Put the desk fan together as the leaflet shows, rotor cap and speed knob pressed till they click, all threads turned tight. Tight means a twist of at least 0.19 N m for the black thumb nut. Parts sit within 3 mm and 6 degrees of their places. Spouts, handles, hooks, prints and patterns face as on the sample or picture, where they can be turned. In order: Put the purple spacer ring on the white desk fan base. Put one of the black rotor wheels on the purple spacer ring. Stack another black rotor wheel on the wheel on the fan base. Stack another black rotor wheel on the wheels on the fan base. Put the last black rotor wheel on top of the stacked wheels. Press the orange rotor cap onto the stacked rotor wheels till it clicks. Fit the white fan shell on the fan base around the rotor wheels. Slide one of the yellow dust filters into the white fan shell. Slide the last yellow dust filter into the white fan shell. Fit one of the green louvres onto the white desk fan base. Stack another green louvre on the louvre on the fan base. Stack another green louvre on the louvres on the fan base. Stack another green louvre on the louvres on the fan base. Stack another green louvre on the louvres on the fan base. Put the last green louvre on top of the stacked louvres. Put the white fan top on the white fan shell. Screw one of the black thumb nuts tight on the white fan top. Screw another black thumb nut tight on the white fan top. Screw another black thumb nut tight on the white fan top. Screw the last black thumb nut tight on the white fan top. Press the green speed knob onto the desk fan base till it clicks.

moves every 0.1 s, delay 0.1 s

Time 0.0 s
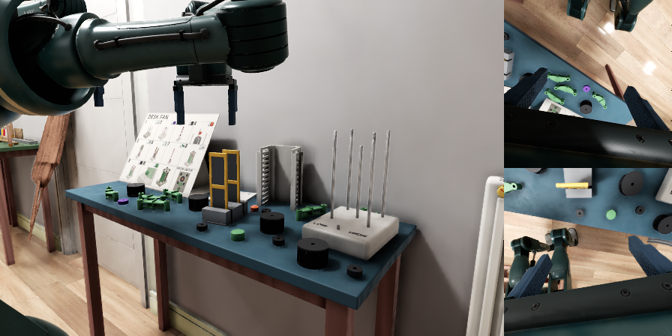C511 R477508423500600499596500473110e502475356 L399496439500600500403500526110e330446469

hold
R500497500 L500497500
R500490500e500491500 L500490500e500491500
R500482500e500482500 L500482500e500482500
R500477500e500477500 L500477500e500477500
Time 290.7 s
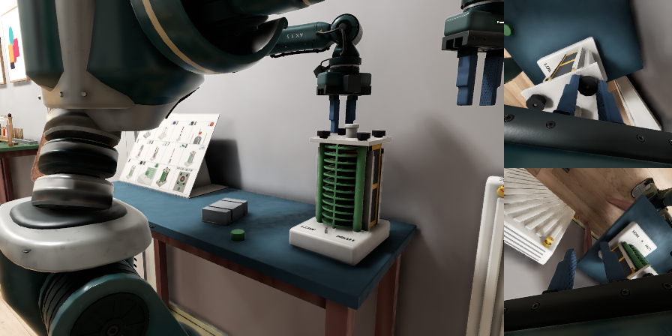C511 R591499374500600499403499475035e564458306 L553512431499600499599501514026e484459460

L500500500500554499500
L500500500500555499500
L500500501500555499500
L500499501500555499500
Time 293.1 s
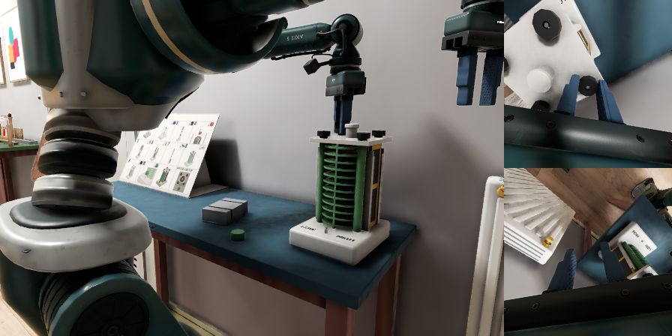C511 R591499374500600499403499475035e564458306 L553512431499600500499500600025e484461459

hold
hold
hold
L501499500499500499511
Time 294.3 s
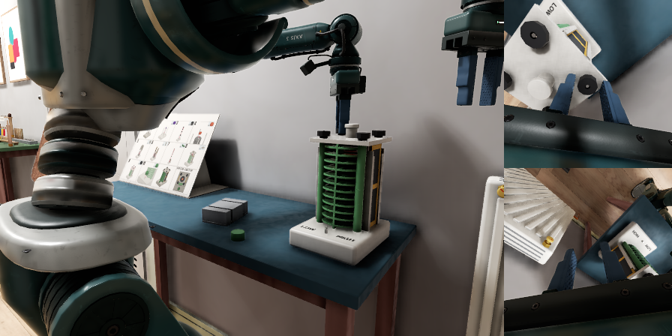C511 R591499374500600499403499475035e564458306 L553512431500600499503501600036e484461460

L500500500500444500500
L500500500500443500500
L500500500500442500500
L501500500500443501500
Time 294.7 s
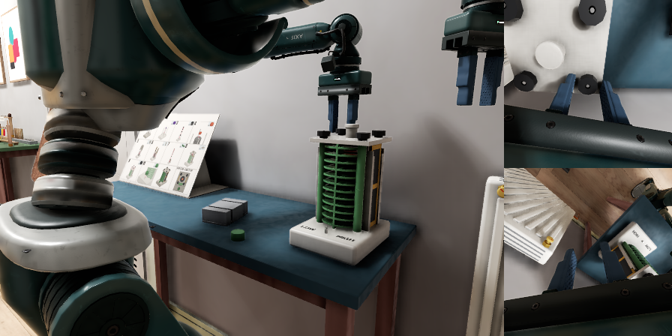C511 R591499374500600499403499475035e564458306 L553512431500600500429500571036e484461460

L500500500500443501500
L500500500500443500500e499502501
L500500500500443500500
L500500500500443500500
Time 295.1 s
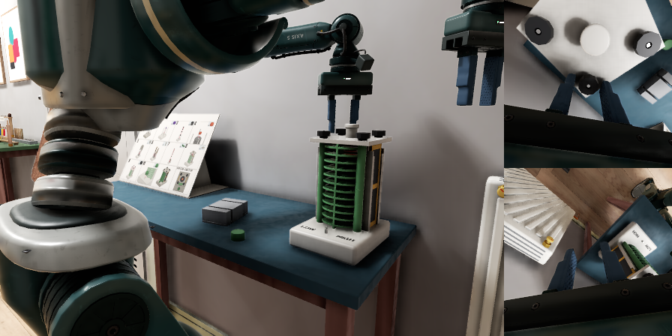C511 R591499374500600499403499475035e564458306 L553512431499600500400499494036e484461459

L500500500500442500500
L500500500500442500500
L500500501500443500500
L500500500500443500500
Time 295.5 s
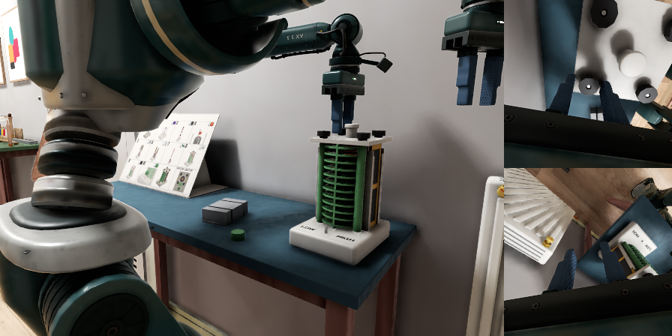C511 R591499374500600499403499475035e565458306 L553512431500600500438499421036e484461459

L500500500500442500500
L500500500499443501500
L500500500499443501500
L500500500500443500500
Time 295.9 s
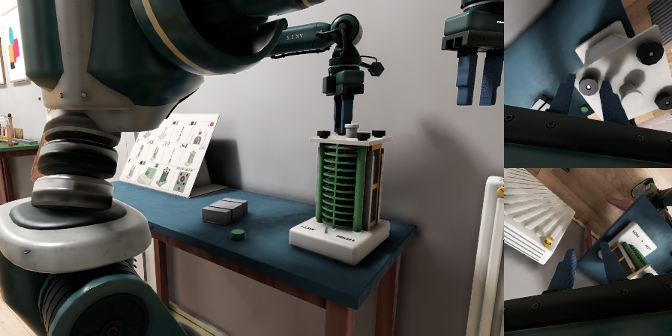C511 R591499374500600499403499475035e565458306 L553512431500600499518499402036e484460460

L500500500501443500500
L499500500500443501500
L499500500500442501500
L500500500500450500500
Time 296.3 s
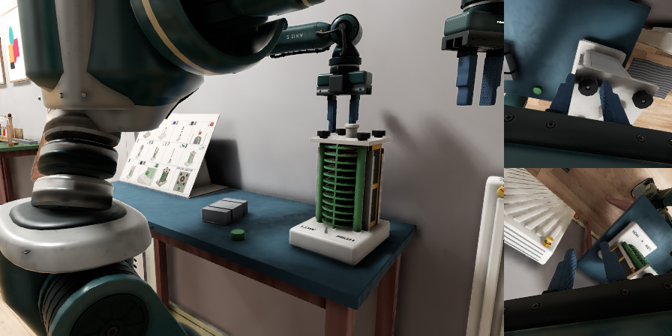C511 R591499374500600499403499475035e564458306 L553512431500600499585500448036e484460460

L500500500500466500500
L500500500500480500500
hold
hold
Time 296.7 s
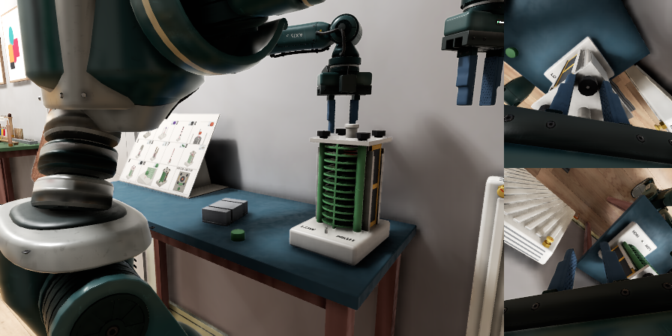C511 R591499374500600499403499475035e565458306 L553512431500600499600500500036e484459460

hold
L500500500500500500482
hold
hold
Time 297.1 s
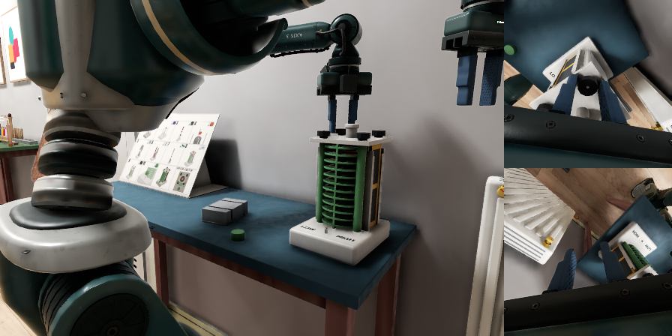C511 R591499374500600499403499475035e565458306 L553512431500600500600500501028e484459460

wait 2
L500500500500500500492
L500500500500510500500
L500500500500530500500
L500500500500545500500
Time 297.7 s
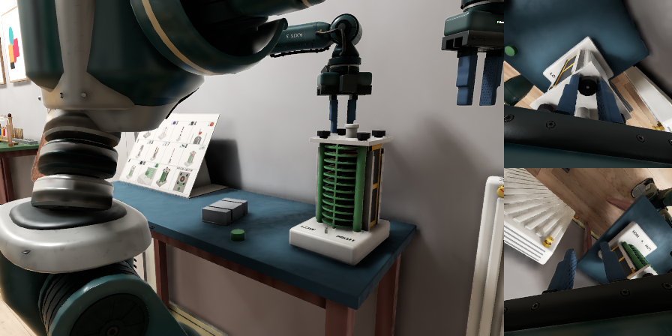C511 R591499374500600499403499475035e565458306 L553512431500600500600500496026e484459460

L500500500500551500500
L500500500500551500500
L500500500500551500500
L500500500500551499500
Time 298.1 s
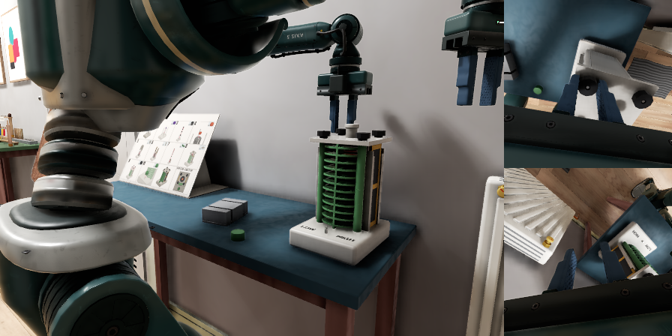C511 R591499374500600499403499475035e565458306 L553512431499600500573500432026e484460459

L500500500500552499500
L500500501500551499500
L500499501500551500500
L500499501500552500500
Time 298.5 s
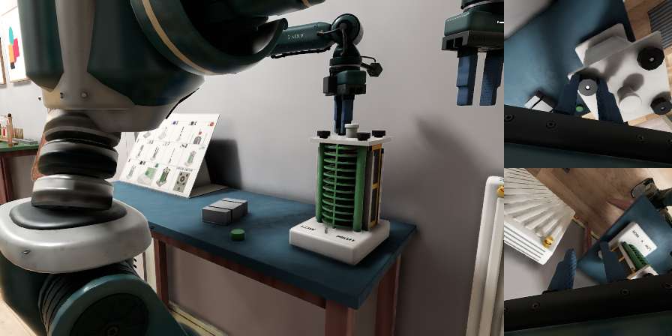C511 R591499374500600499403499475035e565458306 L554512431500600500506500400026e484460459

L500499501500552500500
L500499501500551500500
L500499501500552499500
L500499502500552499500
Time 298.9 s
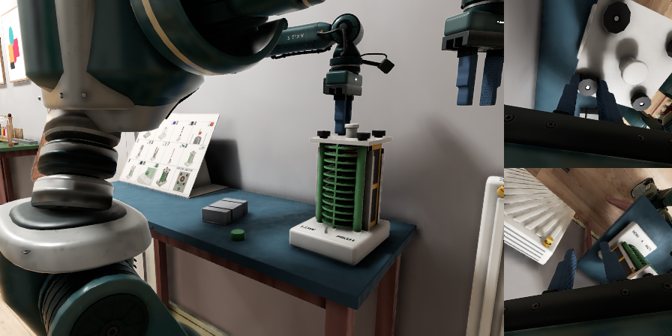C511 R591499374500600499403499475035e564458306 L553512430499600500436499423026e484460459

L500499502500552499500
L500499502500552499500
L500499502500551499500
L501499502500546499500
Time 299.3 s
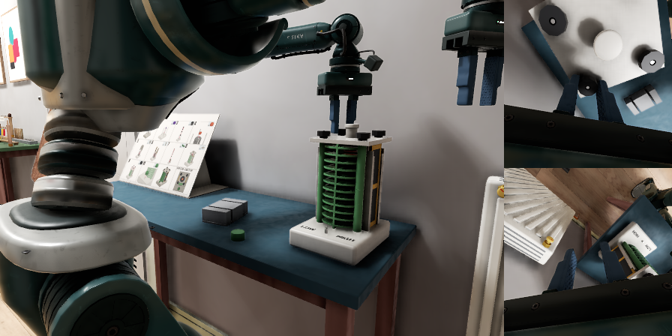C511 R591499374500600499403499475035e565458306 L553512430499600500401499489026e484461459

L501499502500534499500
L501499502500524499500
L501499502500521499500
L501499502500521499500
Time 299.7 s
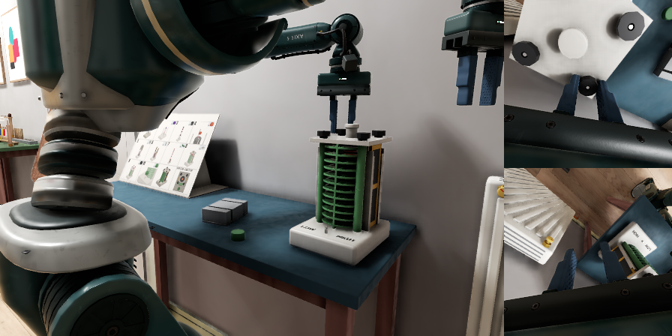C511 R591499374500600499403499475035e564458306 L553512430499600500409499542026e484461459

L501499502500521499500
L501499502499521499500
L501499502499521499500
L501499501500518499500
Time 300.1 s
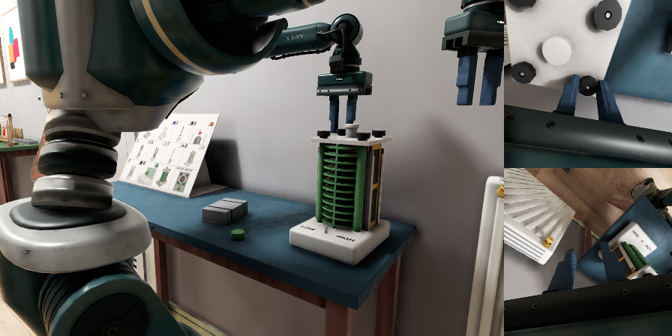C511 R591499374500600499403499475035e564458306 L553512430499600500427499568026e484461459

L501499501500513499500
L500500500500496500500
hold
hold
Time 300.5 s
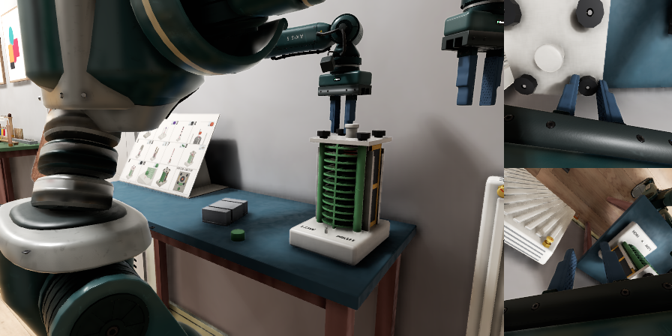C511 R591499374500600499403499475035e565458306 L553512430499600500437499577026e484461459

hold
hold
L500500500500504500500
L500500500500508500500
L500500500500507500500
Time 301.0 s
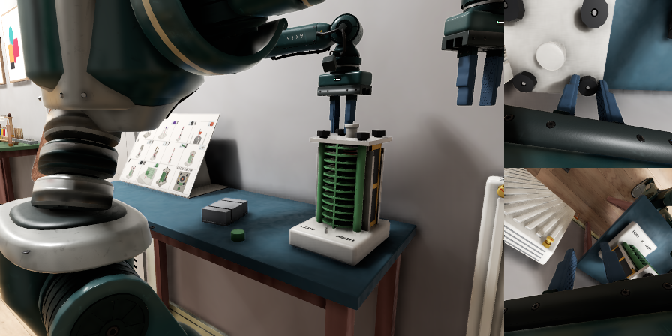C511 R591499374500600499403499475035e565458306 L553512430499600500437499577026e484461459

hold
hold
L500500500500506500500
L500500500500509500500
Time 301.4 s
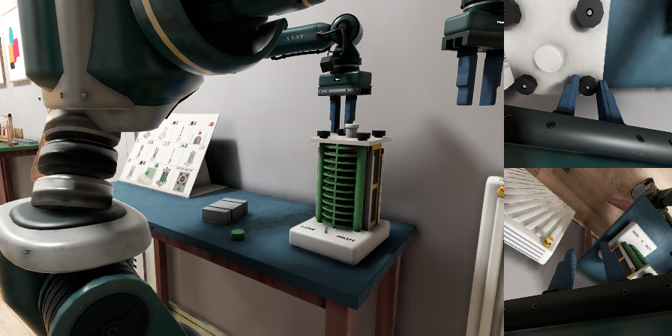C511 R591499374500600499403499475035e565458306 L553512430499600500440499580026e484461459

L500500500500507500500
hold
hold
L500500500500501500510
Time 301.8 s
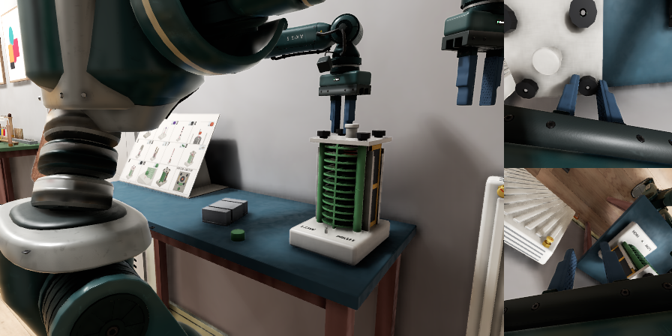C511 R591499374500600499403499475035e565458306 L553512430499600500446500584026e484461459

hold
hold
hold
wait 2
L499487500500501500516
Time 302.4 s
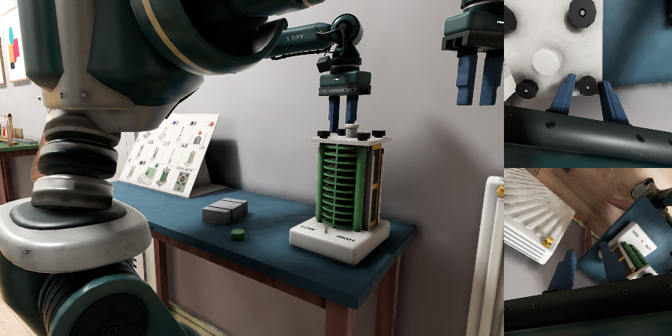C511 R591499374500600499403499475035e565458306 L553512430499600500447500585036e484461459

L495474499500503499500
L479470496501508498500
L462475492502513496500
L450493490502516495500
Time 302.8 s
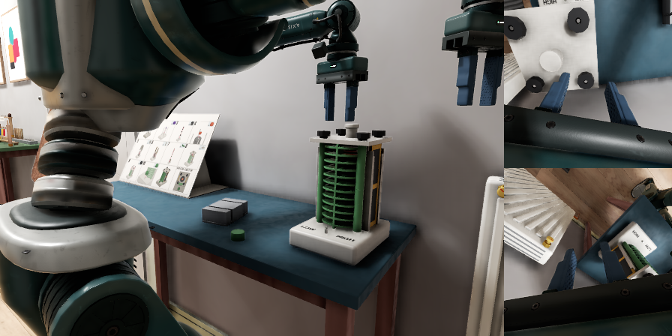C511 R591499374500600499403499475035e565458306 L549503429500600500452500587052e482457462

L445511489502519495500
L445523488502521494500
L447529488501522494500
L450533488500523493500
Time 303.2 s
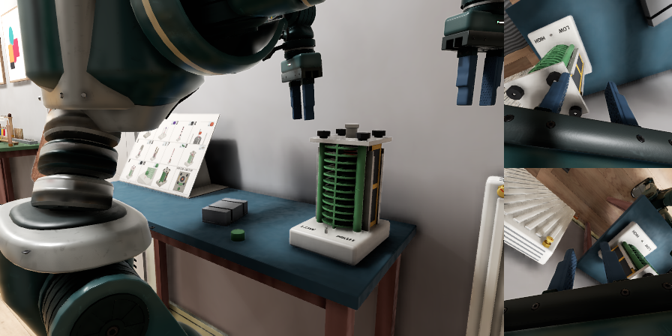C511 R591499374500600499403499475035e565458306 L528505425510599503477499597052e471457477

L453538489500524493500
L458542490500523493500
L462546490499523494500
L468552490498522494500
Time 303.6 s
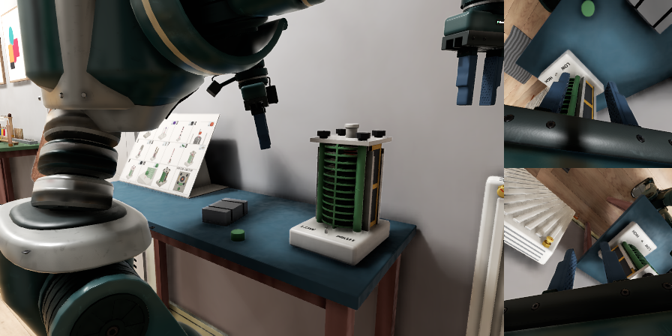C511 R591499374500600499403499475035e565458306 L508521420521598499511499599052e460466486

L475555492497521494500
L482558494497518495500
L488557496498515496500
L493544497499511497500
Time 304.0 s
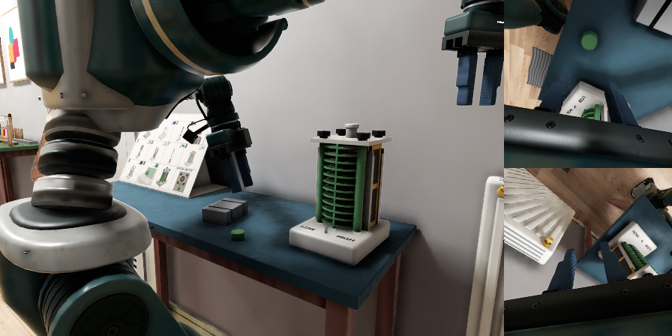C511 R591499374500600499403499475035e564458306 L497545417528595488541499591052e451481490

L497528499499506498500
L500514500
hold
L500500500500500500500
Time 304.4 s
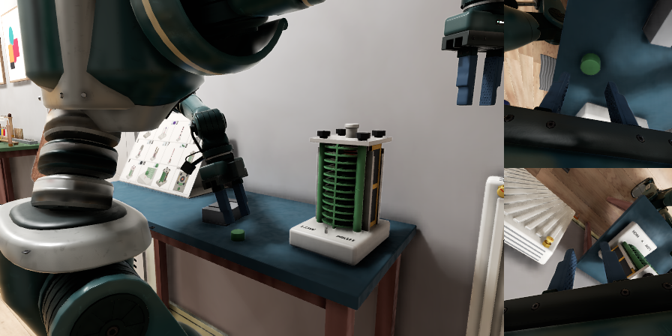C511 R591499374500600499403499475035e564458306 L495559416529594484550499586052e447489490

hold
L500501501
L501511501
L501521501
L500522500
